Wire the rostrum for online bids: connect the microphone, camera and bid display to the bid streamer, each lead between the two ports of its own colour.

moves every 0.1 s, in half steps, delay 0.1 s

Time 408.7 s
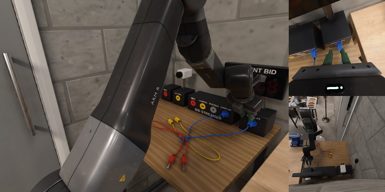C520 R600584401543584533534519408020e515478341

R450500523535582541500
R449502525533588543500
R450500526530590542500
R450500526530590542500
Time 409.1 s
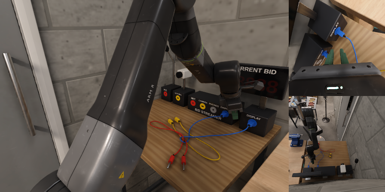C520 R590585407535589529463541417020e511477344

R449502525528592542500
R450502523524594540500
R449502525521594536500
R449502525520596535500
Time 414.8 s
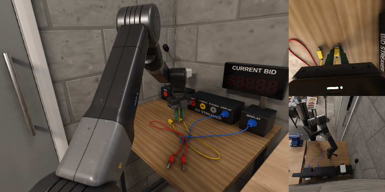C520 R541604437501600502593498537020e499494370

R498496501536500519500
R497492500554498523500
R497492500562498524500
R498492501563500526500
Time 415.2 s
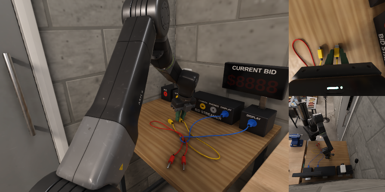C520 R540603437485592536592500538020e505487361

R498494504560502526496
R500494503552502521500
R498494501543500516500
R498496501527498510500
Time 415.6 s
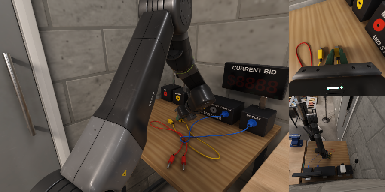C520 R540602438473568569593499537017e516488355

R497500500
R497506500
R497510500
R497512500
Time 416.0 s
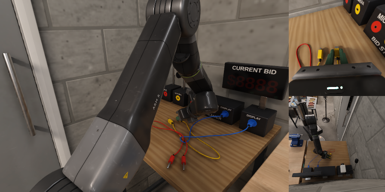C520 R541603438471564571593499538017e518489355

R498510497
R498510497
R498510497497500500492
R498508497497500500492
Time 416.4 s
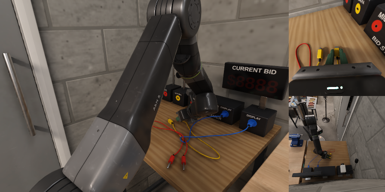C520 R541603438471563572593500538017e518490355

R498506497499500498492
hold
hold
R499506498
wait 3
R499494498
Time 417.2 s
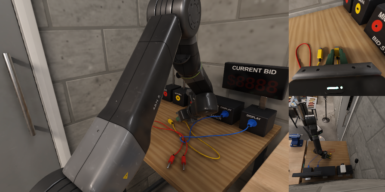C520 R540603438471563572593500538016e518490355

R499480498497502500500
R500458500500506500500
R503446500503514500500
R516450506507534500500
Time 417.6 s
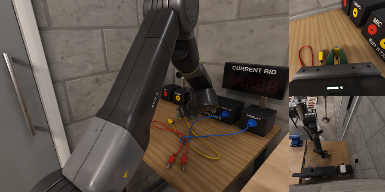C520 R541596438475563573595500532016e515485352

R529462509510556497500
R540476511510574497500
R546484509506584498500
R550490504502588499500
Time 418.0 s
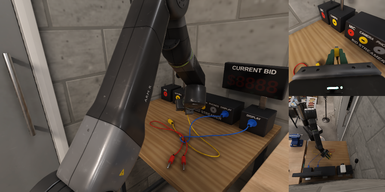C520 R550590441517558579598498481016e508479349

R547492501500588500500
R543496498495580504500
R540500501495570506500
R537506508496546508500
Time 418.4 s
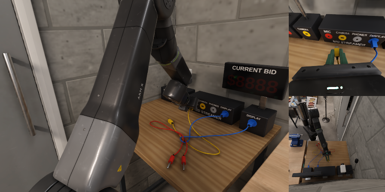C520 R560589441557561555570499428016e503480353

R532510514496526505500
R525510514
R517508513
R510504507502500499500
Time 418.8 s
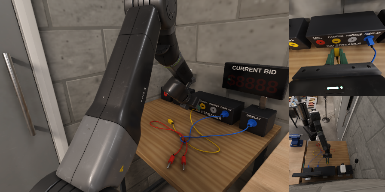C520 R566592444561564546561499421016e505484357

hold
R500498500
hold
hold
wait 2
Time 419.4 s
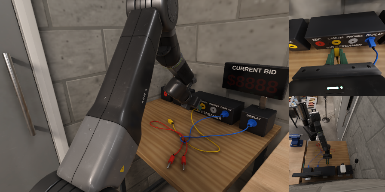C520 R567592445562563547561499421016e506485358

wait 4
R500498500
R504498502
R508498504
R508498504
R506498505
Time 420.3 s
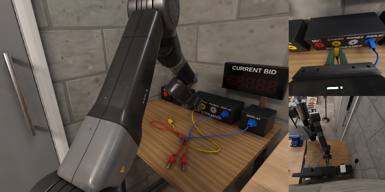C520 R568592446562563547561499421016e507486358

R506498505
R506498505
R506500505
R506500505
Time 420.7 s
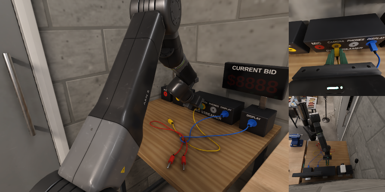C520 R570592448562563547561499421016e508487359

R509496506
R509498506
R510498507
R514498509
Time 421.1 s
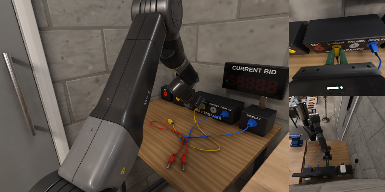C520 R571592448561564546561499421016e509488359

R515498511
R515498511
hold
R509498506
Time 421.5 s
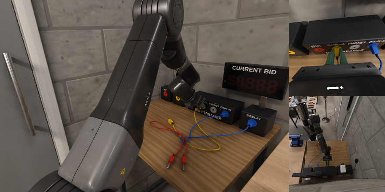C520 R572592449561564546561499421016e510489360

R504498502
R502498499
R498498497
R495498494
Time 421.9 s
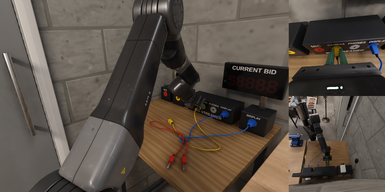C520 R572592449561564547561499421016e510488360

hold
hold
R496498495500502500511
R498498497
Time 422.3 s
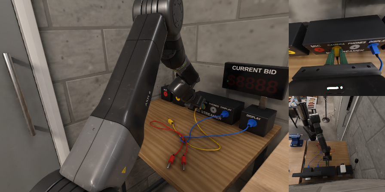C520 R572592449562563547561500421016e509488360

R498496497498500501500
hold
hold
hold
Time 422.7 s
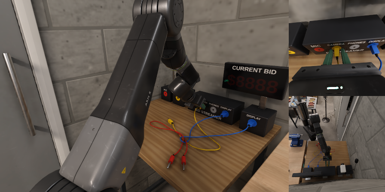C520 R572592449561564547561500421027e510488359

hold
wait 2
R496492495
R493484493
R487472489
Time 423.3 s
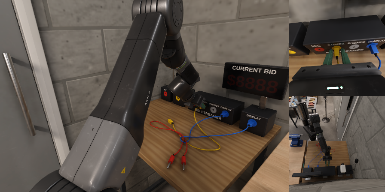C520 R571591448561564547561500421027e509487358

R482466488502498499493
R476464490505488494500
R469470491507478490500
R467482492506470491500
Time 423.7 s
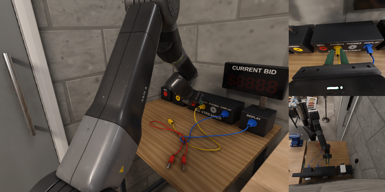C520 R566584446560559554568499426020e505481353

R467492495507468493500
R468496496508466494500
R468498496505468496500
R474500494502474499500
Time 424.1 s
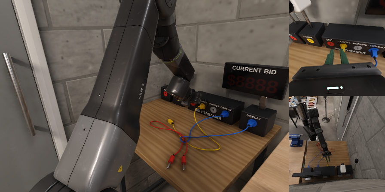C520 R559583446546554570584499445020e504478350

R478500494501478502500e495496496
R481500494500480503500e490496500
R478500496497480502500
R479500495498480501500
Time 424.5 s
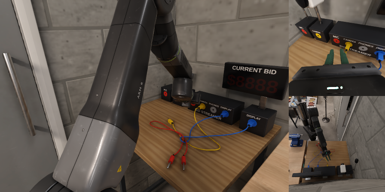C520 R555583445535555576591500458020e503477349

R476500495498476501500
R467500492492466506500
R455502488484456509500
R447506484476452508500
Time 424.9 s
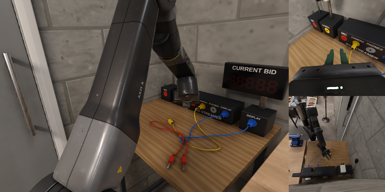C520 R548584443511561578599502484020e503476347

R445510478465448506500
R442510475450448502500
R445512468437452494500
R449512467429458484500
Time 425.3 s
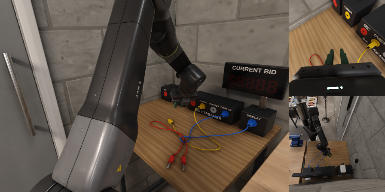C520 R536586438485585550598505521020e499477351

R458512466428468475500
R467516472437478471500
R479524481457486474500
R487532489476492483500
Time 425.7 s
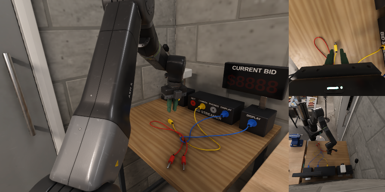C520 R529590432497600505593501537020e492482360

R494530495490498493500
R498522497
R499512498500500500500
hold
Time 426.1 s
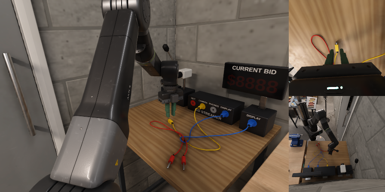C520 R528595431500600500592500538020e491485363

hold
hold
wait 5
R494506495506500484500
R488516494512500469500
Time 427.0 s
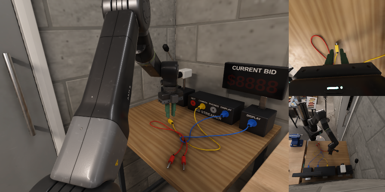C520 R528596431505600502592495538020e489484363

R488520497515500469500
R494524499511500477500
R499526498505500486500
R500524500
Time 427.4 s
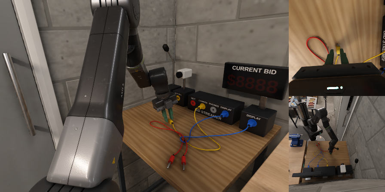C520 R526601431522597509590476537020e485483363

R503514500
R508514501
R512514503
R512516503
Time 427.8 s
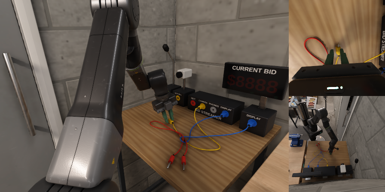C520 R528602431524597510589474537020e485483364

R510516503
R506514501498500504500
R506506501497500510500
R508500501494500516500
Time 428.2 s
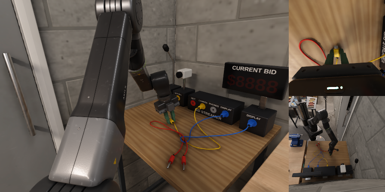C520 R530604432520598508590478537020e487485365

R510500500492500520500
R506498501492500523500
R504498499491500521500
R503498500496500518500
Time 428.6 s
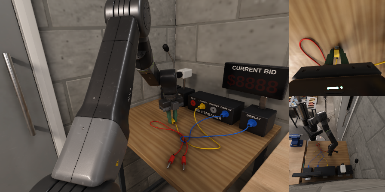C520 R531604433505600502592495538020e492489368

R500496500516498518500
R497496500537498520500
R499494498554500523500
R498492501563500526500
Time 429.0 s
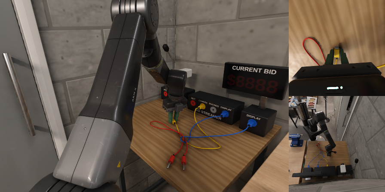C520 R531604433491598520592500539020e496487364

R500492503563500526500
R500494503559502524496
R500494503552502521500
R500492503542500517500
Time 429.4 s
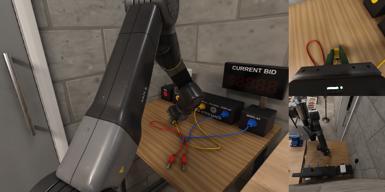C520 R531603434474573564593500538017e509484354

R498496501524498510500
R497500500
R496504498
R496510498
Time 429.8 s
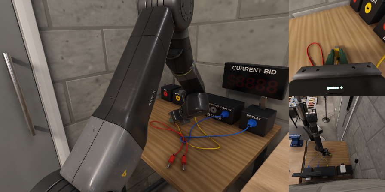C520 R531602435471564571592500538017e514485354

R496512498500500500500
R497510500
hold
R497510500498500501492
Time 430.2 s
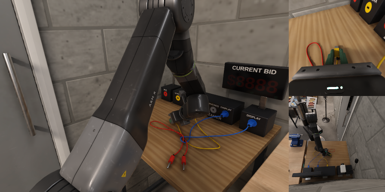C520 R531603434471564571592500538017e514486354

R497508500497500500492
R497506500499500498492
hold
hold
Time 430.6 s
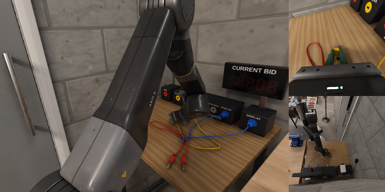C520 R531603434471563572592500538016e514486354

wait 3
R499494498
R498478501499502498500
R497456507502506499500
R498444518503516498500
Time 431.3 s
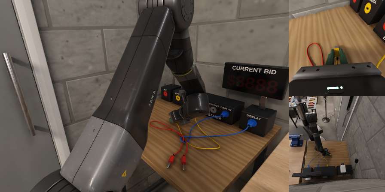C520 R531601435471564571593500538016e513485353

R502452543508536494500
R505464565513554493500
R507478571510560493500
R507488569508562494500
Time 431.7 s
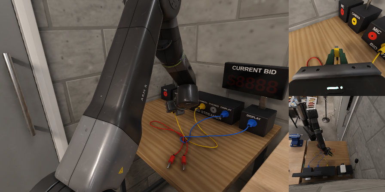C520 R532591446497560580600495507016e502479352

R507490569508566494500
R509492577503574498500
R508492583501580504500
R508494580498580511500
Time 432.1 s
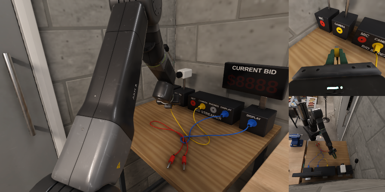C520 R535589463540557572590493456016e494485363

R509500570498568514500
R513508555499544513500
R518512539499524508500
R522510524501510504500
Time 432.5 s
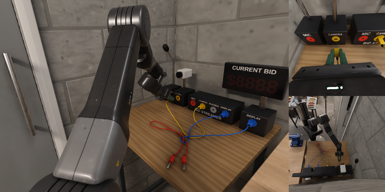C520 R537590476560562550564499424016e492494373

R518508514
R509504506500500500500
R503500500
hold
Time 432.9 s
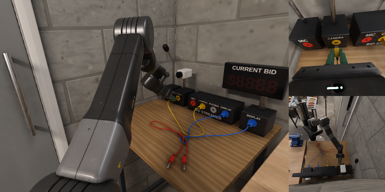C520 R540592480561564547561500421016e494499376

hold
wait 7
R500498500
R504498502
R505498504
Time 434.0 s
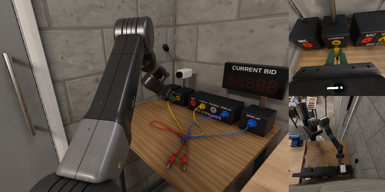C520 R541592480561564547561500421016e494500377

R506498505
R508498504
R508498504
R508498504
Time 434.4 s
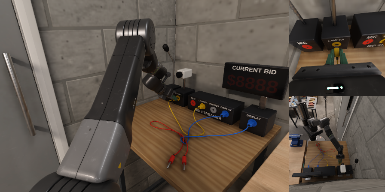C520 R542592482561564547561500421016e495501377

R508498504
R508498504
R507498503
R508498504
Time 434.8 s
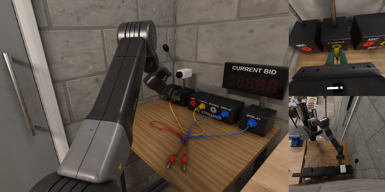C520 R544592483561564547561500421016e496502378

R510498507502500499500
R514498509
R517498513
R520498515
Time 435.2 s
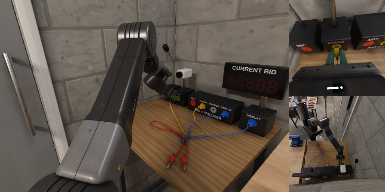C520 R544592483561565546560499420016e496503378

R523498518
R526498519
R503502500500500500500 B500500500
hold
